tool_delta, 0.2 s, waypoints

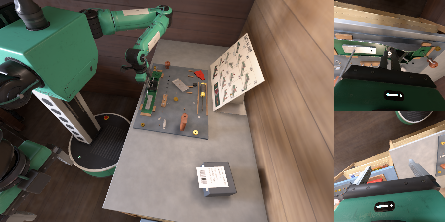R -253 402 72, 0 100 0, 31 0 95, 110. L -81 640 659, 22 96 14, 15 -18 97, 10. Base. Camera 716, 3 81 59, 100 -4 0

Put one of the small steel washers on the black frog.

R500500500500500500500 L499500504500500500495 B500500499
